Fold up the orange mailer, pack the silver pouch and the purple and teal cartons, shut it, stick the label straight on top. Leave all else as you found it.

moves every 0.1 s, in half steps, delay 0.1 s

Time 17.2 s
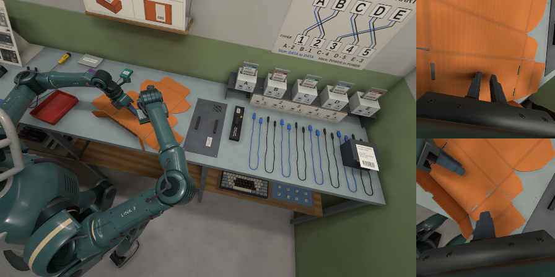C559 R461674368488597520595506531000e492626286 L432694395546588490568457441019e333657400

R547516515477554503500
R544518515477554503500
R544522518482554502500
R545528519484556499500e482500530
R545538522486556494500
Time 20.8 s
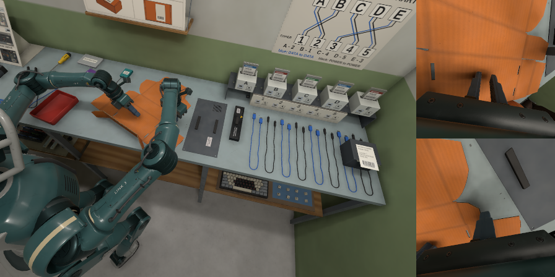C559 R478686384501600500583499444000e477631310 L431694394546588490568458441020e333657400

R473486519501498504500
R490492507509498511500
R513498493513498521500
R531508480520500531500
R539518477526500539500
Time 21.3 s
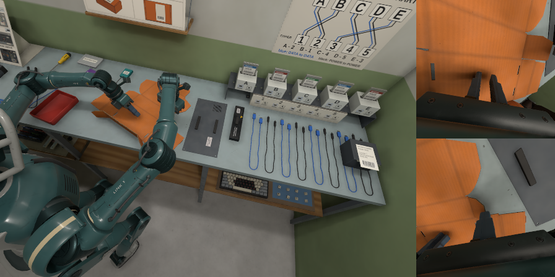C559 R477683385490599507583513445000e483632304 L431694394546588490568457441019e333657400

R538530478529500542500
R528538483526500539500
R515526490516500524500
hold
hold
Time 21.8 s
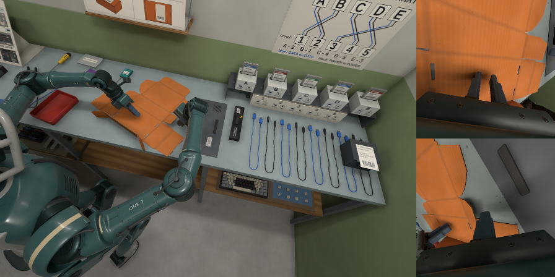C559 R484689380461588527573547451000e494643291 L431694394546588490568457441019e333657400

R501502501
hold
hold
R501504501
hold
hold
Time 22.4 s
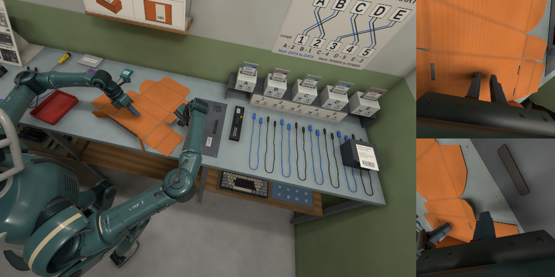C559 R484689380461588527574547451000e494643291 L431694394546588490568457441019e333657400

hold
Re497486500
Re494474500
Re492468503
Re490468504
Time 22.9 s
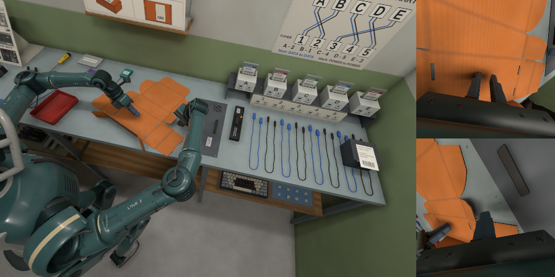C559 R484690380461588526574547451000e494640292 L431694394546588490568457441019e333657400

Re490470504
Re489470506
R497498506502498510532e490488513
R490488518505490532500
R485486524505484547500
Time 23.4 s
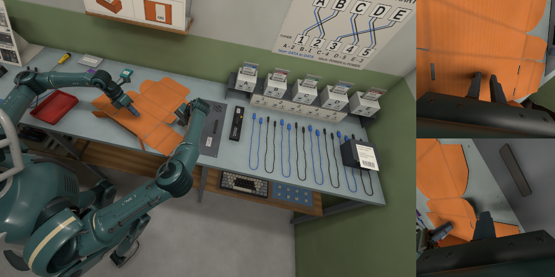C559 R483689381455585527571552453003e491633293 L431694394546588490568457441019e333657400

R478500520499484535500
R472510517493486521500
R469516517490488513500
R469516517490490507500
R470512516492492506500
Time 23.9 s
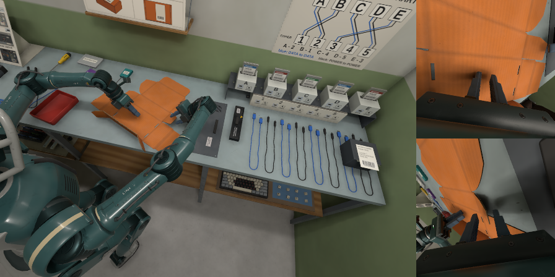C559 R475690387432572515562567459032e479648312 L431694394546588490568457441019e333657400

R473508513493494504500e424538560
R479506507496496501500e434532547
hold
R500502500500500500500
hold
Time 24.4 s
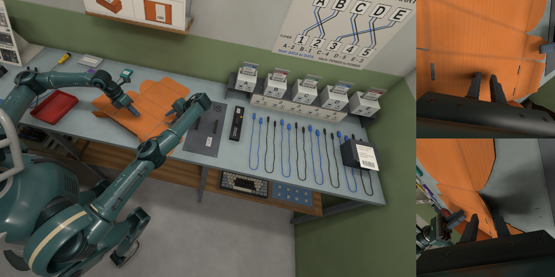C559 R471690388430571510562567459032e466655322 L431694394546588490568457441019e333657400

hold
R501502501500500500468
hold
hold
hold
hold
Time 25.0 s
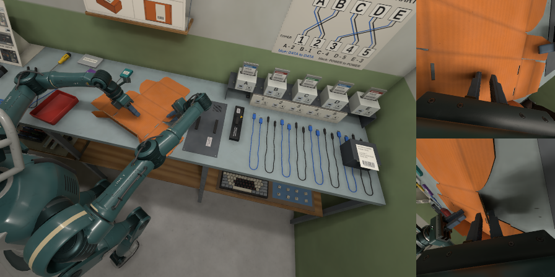C559 R471690388430571510562567459007e466655322 L431694394546588490568457441019e333657400

hold
hold
hold
hold
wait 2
R509506503500500494500e539474474
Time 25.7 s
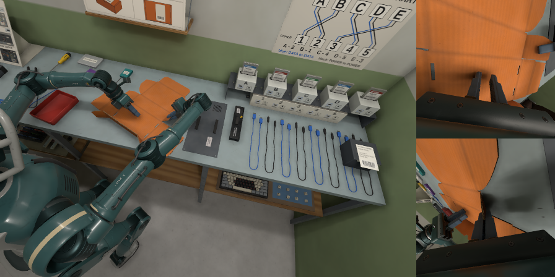C559 R470690389429570511561568460002e466655322 L431694394546588490568457441019e333657400

R509506503506500491500
R507504501511500489500
R506502500513500487500
R506500500518500484500
R506498497530500481500
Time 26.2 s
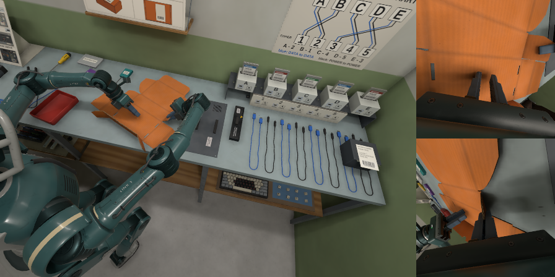C559 R470689388433573516565567465002e483643308 L431694394546588490568457441019e333657400

R504498496538498478500
R503496494546496478500
R503496491555492478500
R501498490561488478500
R501498487562486477500
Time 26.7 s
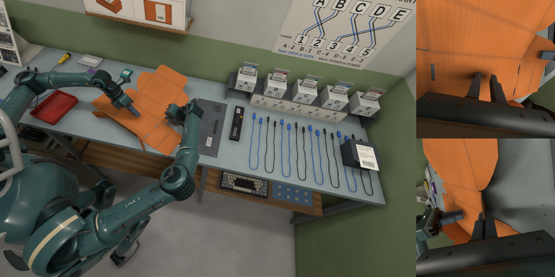C559 R469688386443571542575565490003e494638290 L431694394546588490568457441019e333657400

R501502487561484475500
R501502487558482475500
R501504487556480474500
R501506487555478470500
R503506489551480468500
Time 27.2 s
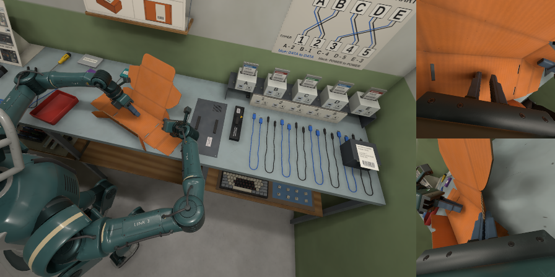C559 R468687383446547570584539538002e503653269 L431694394546588490568457441019e333657400

R503508489548482468500
R503508491539488471500
R504506493528494474500e501518479
R504506496515498481500
hold
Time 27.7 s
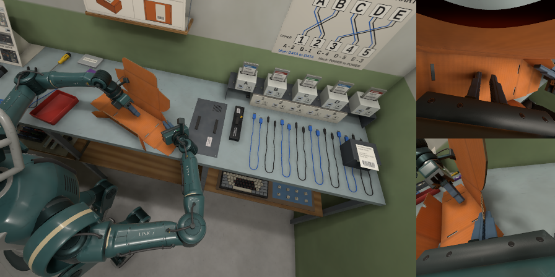C559 R466688380445530578583504556002e503664263 L431694394546588490568457441019e333657400

hold
R508504500500500494500 L497468494496498504511
Re500496500 L489418497492494506500e503456500
L453408513482482504500
L413436526473470507500
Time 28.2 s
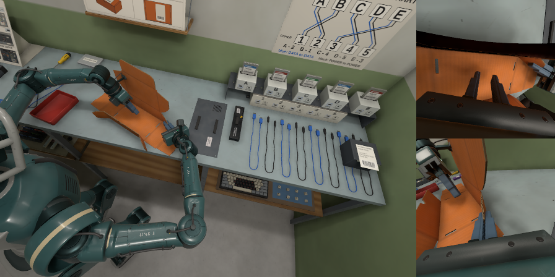C559 R467688380446530578582502557002e503664262 L429682394545589487571456445030e331651400

L401466535466464506500
L411484536462462505500
L430496537460464503500
L447500537458464500500
L457502536458462498500
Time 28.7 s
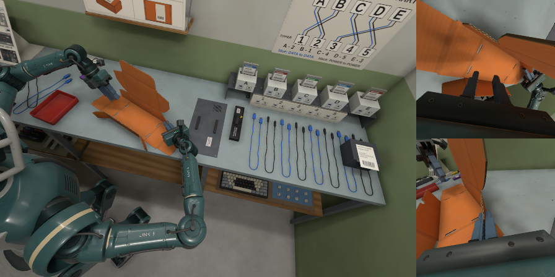C559 R467688380446530579583501556002e503664262 L408676403547585475584448484030e314652397

L462502536459462499500
L472500534459464499500
L481502531458464498500
L492502526458464498500e480506492
L499504521458466498500
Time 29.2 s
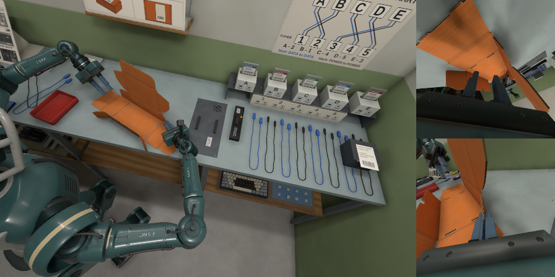C559 R467688380446530579583501556002e503664262 L398676413562568461578452540030e304656394

L507502521455472498500
L513504521449478498500
L517506522446480498500
L519508527449480498500
L522508529449480498500
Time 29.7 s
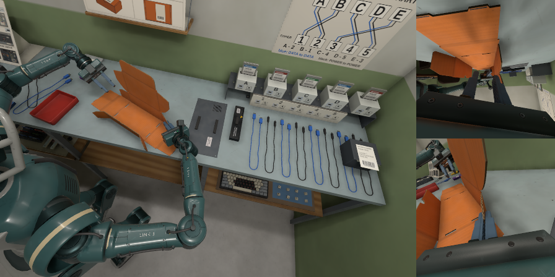C559 R467688380446530579583501556002e503664262 L401676419574546451563479575030e308661395

L523508531452480498500
L514506520472488497500
hold
hold
L500500500
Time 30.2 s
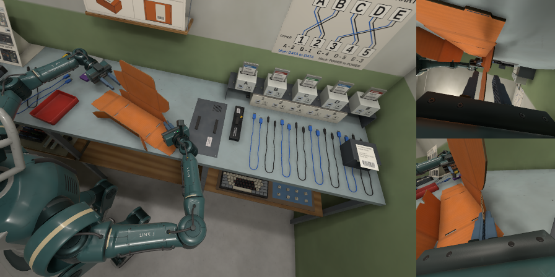C559 R468688380446530579583501556002e503664262 L404678424580530448554500584030e312664396

L503502500
L513512498500498500500
L527522495
L535528487
L541532478
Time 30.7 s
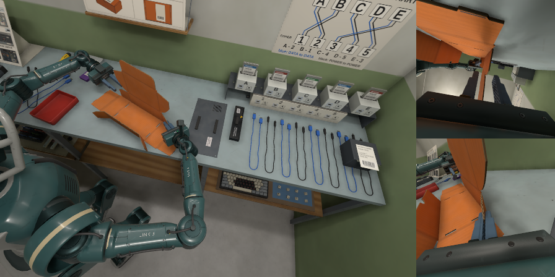C559 R467688380446530579583501556002e503664262 L409681424581530449553500585030e315666396

L544534473
L546528470e516508501
L541520473
L532510478
L518506487
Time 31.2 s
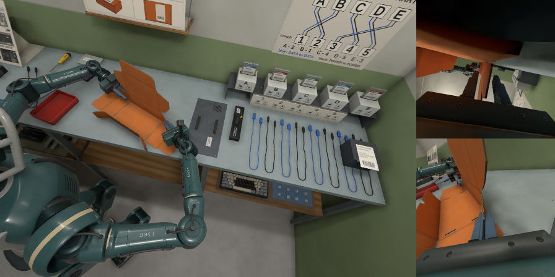C559 R467688380446530579583501556002e503664262 L420688416580530449554500584030e319669397

hold
hold
hold
L500500503500500500470
hold
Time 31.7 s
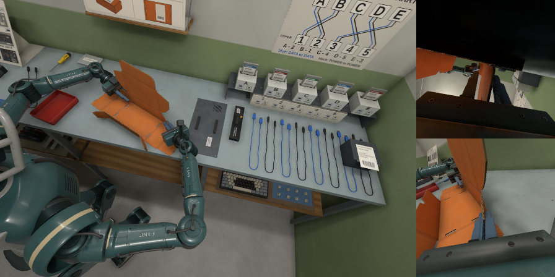C559 R467688380446530579583501556002e503664262 L422688416581530449553500585029e319669397

L500500500
hold
hold
hold
hold
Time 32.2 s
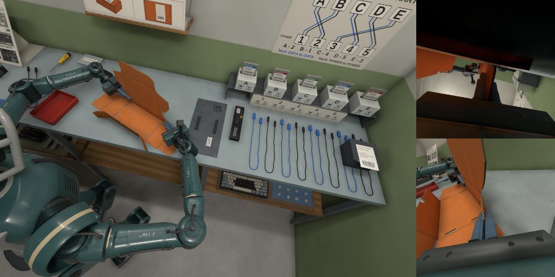C559 R467688380446530579583500556002e503664262 L421688415580530449554501584002e319669397

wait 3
L501508501
L501520501503500503500
R499502501 L501526501504498504500
hold
hold
R500502503499500499518
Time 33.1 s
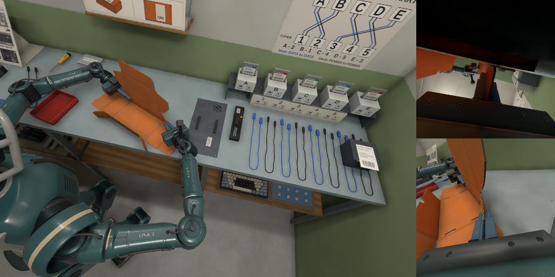C559 R467688380446530579583500556002e503664262 L421688415581530449553500585002e319669397

hold
hold
hold
R503502500497496497500
R511500491491478489500
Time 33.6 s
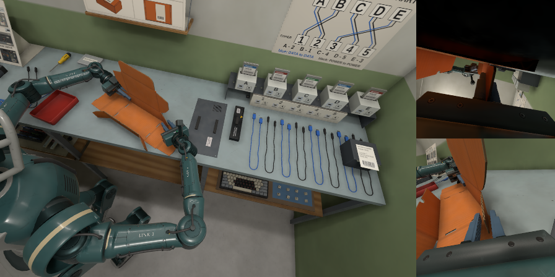C559 R467688380446531578583500556020e503663263 L421688415581530449553500585002e319669397

R518498484487460479500
R517498483486452478500
R507498484486452475500
R496502484495462465500
R484506485505472455500
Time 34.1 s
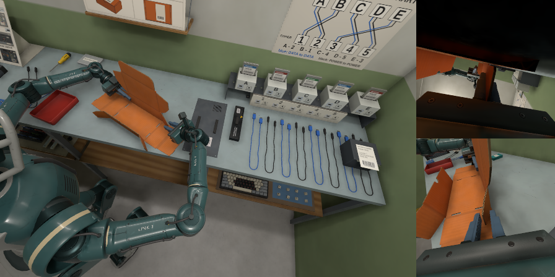C559 R470688375431552551555492583020e502657273 L421688415581530449553500585002e319669397

R472508480512478450500
R462506482515482448500e503456486
R459506491515484448500e499452499
R460504500514482449500e494454509
R468504510514478449500
